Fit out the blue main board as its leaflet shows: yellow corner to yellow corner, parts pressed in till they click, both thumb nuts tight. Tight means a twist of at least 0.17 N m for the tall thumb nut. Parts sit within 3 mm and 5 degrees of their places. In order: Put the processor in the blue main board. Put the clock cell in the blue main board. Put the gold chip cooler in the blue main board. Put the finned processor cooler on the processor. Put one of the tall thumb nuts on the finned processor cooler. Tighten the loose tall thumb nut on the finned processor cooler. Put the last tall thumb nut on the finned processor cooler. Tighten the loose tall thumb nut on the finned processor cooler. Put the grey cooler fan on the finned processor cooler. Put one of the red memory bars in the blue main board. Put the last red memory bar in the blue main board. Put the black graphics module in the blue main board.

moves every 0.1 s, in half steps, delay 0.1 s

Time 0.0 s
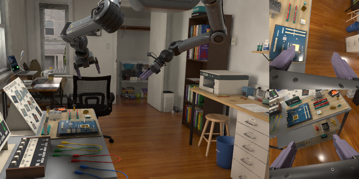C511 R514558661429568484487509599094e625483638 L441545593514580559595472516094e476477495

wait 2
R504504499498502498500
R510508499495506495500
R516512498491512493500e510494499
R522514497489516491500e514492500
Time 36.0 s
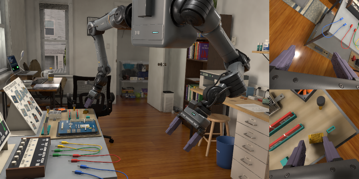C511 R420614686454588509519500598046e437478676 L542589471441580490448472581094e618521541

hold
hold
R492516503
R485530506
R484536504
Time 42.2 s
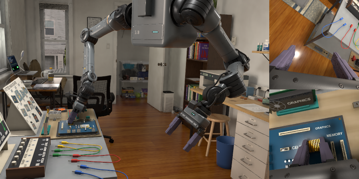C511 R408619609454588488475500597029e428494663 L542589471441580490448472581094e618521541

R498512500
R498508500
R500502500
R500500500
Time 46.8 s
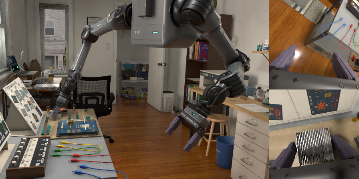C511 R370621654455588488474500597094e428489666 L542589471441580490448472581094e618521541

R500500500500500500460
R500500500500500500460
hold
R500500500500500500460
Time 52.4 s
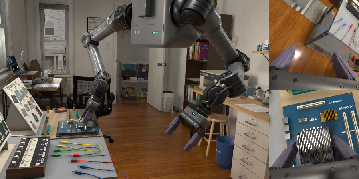C511 R430612601455589489475500597090e429499661 L542589470441580490448472581094e618521541

R461454540500508500500
R439472561500512502500
R426490578500514502500
R422500583500516500500
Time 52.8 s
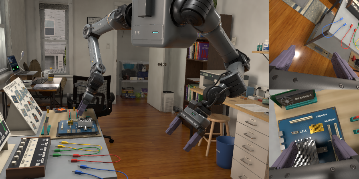C511 R420604611454588492482499598090e430486669 L542589471441580490448472581094e618521541

R420504583500516500500
R420506583500516502500
R420506583500516502500
R422506583502516502500
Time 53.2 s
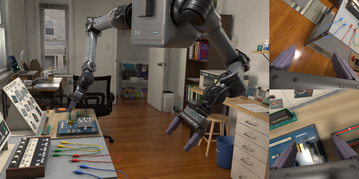C511 R402605630453588498494499600090e432477673 L542589471441580490448472581094e618521541

R422506583502516502500
R422506583500516502500
R420506583501516504500
R420506583501516504500
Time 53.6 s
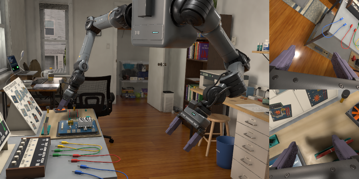C511 R382607651451587505508498600090e433475673 L542589471441580490448472581094e618521541

R422506581501516504500
R422504583501516504500
R424504581501516504500
R433504571501514504500
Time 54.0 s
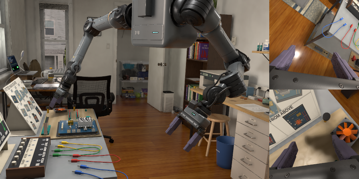C511 R366608667450586511519499598090e431478672 L542589471441580490448472581094e618521541

R445504558500512502500e487522481
R463502539500508502500e488516483
R475500524500504502500
R490502513
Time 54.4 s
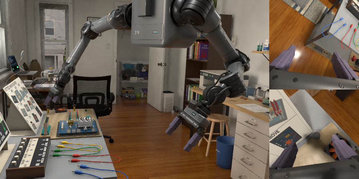C511 R355608678449585514526500596090e429483668 L542589471441580490448472581094e618521541

hold
hold
hold
R492512503500500502460
R485526506500500502460
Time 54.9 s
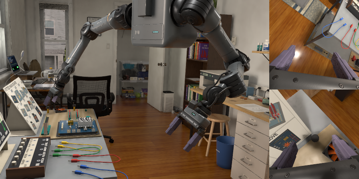C511 R355609679449585515527499596090e428484668 L542589471441580490448472581094e618521541

R483534506500500500460
R481532509
R485524506500500500461
R492514503
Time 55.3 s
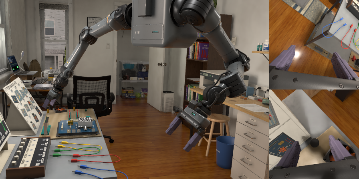C511 R351615681449585514527500596067e427492662 L542589471441580490448472581094e618521541

R496506503
hold
R498502500
hold
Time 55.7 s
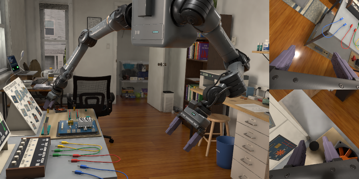C511 R350617681449585515527500596043e427496660 L542589471441580490448472581094e618521541

hold
R500498500
hold
hold
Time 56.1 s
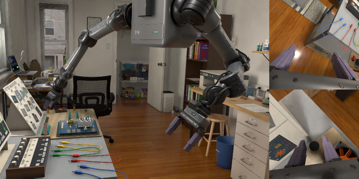C511 R349617681449585515527500596043e427496660 L542589471441580490448472581094e618521541

hold
R500500500500500500460
R500500500500500500460
R500500500500500500460
hold
R500500500500500500472
hold
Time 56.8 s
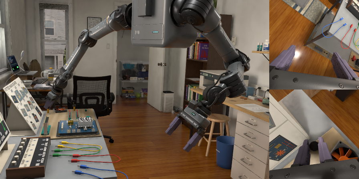C511 R349617681449585515527500596024e427496660 L542589471441580490448472581094e618521541

hold
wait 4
R502472498
R505444495500498500500
R514420484499492496500
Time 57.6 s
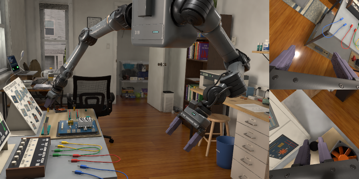C511 R350613681448584515527500596024e427493662 L542589470441580490448472581094e618521541

R529414464501484492500
R551430441501474490500
R566454423500466488500
R573478414500462488500
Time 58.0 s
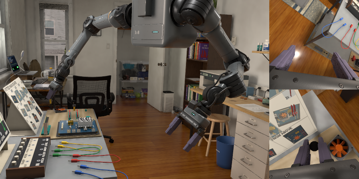C511 R359597671452587508512497599024e432474673 L542589471441580490448472581094e618521541

R575492409500460488500
R579500409501458490500
R579502409499456492500
R579502411497458492500
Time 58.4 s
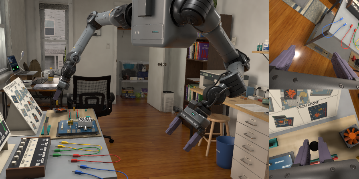C511 R376595651459591495480497598024e436467677 L542589471441580490448472581094e618521541

R577502411497458494500
R577502411497458496500
R577500411496458497500
R579500411496458499500
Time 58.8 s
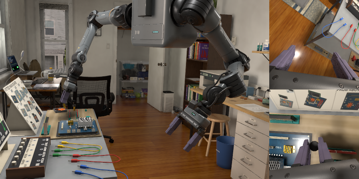C511 R395595629467592479447500584024e437465677 L542589471441580490448472581094e618521541

R577500409494460501500
R577500409494460501500
R577498411492458503500
R577498413490458503500
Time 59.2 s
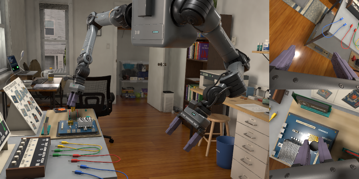C511 R410595612474591468425502567024e435468676 L542589471441580490448472581094e618521541

R577502413491460505500
R575506413491462507500
R572512418491464507500
R558526434493470507500e480554472
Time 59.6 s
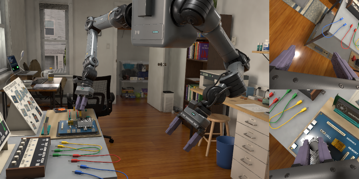C511 R427596592481587454409502541024e433475673 L542589471441580490448472581094e618521541

R544538452493478505500e480554468
R522534471495488505500
R511528490
R502516500
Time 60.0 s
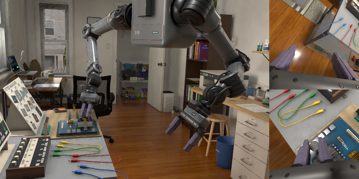C511 R436603583485584448404500527024e429487667 L542589470441580490448472581094e618521541

hold
hold
R500498500
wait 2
R500504502500498500500
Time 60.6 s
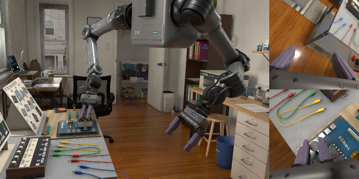C511 R436605583485584449404500528024e429488667 L542589471441580490448472581094e618521541

R500508502
R500510502
R500510500
R500510500
